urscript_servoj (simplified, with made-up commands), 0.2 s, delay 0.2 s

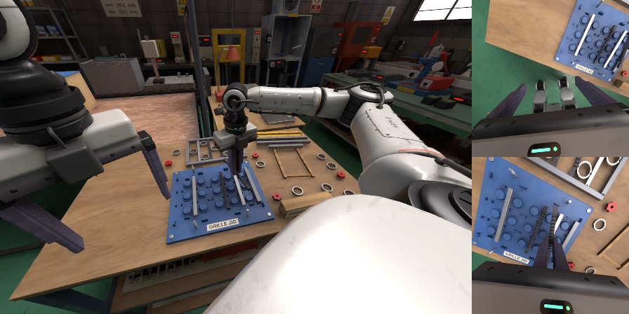R joints 96 67 -94 107 -87 91 53, 432 -340 947, 0 0 -100, -22 -98 0, 11. L joints 114 10 -87 93 114 -96 86, 372 -22 1093, 0 0 -100, 0 -100 0, 128. Torso joints 362. Base. Head -43 39. Camera 132 -59 1342, 57 -53 -63, -68 -73 0
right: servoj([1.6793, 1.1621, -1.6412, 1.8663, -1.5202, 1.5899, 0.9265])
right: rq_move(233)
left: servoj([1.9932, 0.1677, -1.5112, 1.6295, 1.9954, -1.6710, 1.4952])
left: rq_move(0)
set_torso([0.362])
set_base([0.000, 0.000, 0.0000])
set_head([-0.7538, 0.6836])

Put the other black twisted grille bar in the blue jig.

right: servoj([1.6560, 0.9047, -1.6528, 1.7754, -1.5206, 1.5430, 1.3645])
right: rq_move(254)
left: servoj([2.0006, 0.1659, -1.5050, 1.6202, 2.0030, -1.6797, 1.4918])
set_torso([0.357])
